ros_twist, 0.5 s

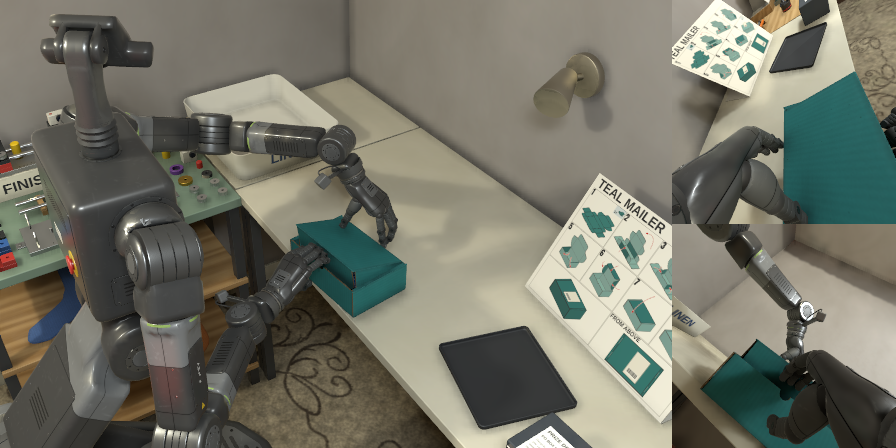R 384 -6 819, 81 28 -52, 47 23 85, 51, tips 15 14 124, 21 79 125, 4 81 125, -12 79 121, -27 82 109. L 538 18 840, -9 14 -99, -55 82 17, 91, tips 13 7 124, 19 -99 126, 4 -99 126, -12 -102 122, -28 -101 104. Base. Camera -191 -1135 1894, 39 69 -60, 86 -51 -2

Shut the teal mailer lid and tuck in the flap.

right_twist: {linear: {x: -0.029, y: -0.002, z: 0.077}, angular: {x: 0.00, y: 0.10, z: 0.00}}
right_gripper: {position: 0.061}
right_thumb: {thumb_x: 0.000, thumb_y: 0.000, thumb_z: 0.000}
right_index: {index_x: 0.000, index_y: 0.000, index_z: 0.000}
right_middle: {middle_x: 0.000, middle_y: 0.005, middle_z: 0.000}
right_ring: {ring_x: 0.000, ring_y: -0.002, ring_z: 0.000}
right_little: {little_x: 0.000, little_y: 0.000, little_z: 0.000}
left_twist: {linear: {x: 0.001, y: 0.001, z: -0.001}, angular: {x: 0.00, y: 0.00, z: 0.00}}
left_gripper: {position: 0.076}
left_thumb: {thumb_x: 0.000, thumb_y: 0.003, thumb_z: -0.001}
left_index: {index_x: -0.002, index_y: -0.001, index_z: 0.000}
left_middle: {middle_x: 0.000, middle_y: -0.002, middle_z: 0.000}
left_ring: {ring_x: 0.000, ring_y: 0.000, ring_z: 0.000}
left_little: {little_x: 0.000, little_y: 0.000, little_z: 0.000}
cmd_vel: {linear: {x: 0.000, y: 0.000}, angular: {z: 0.000}}
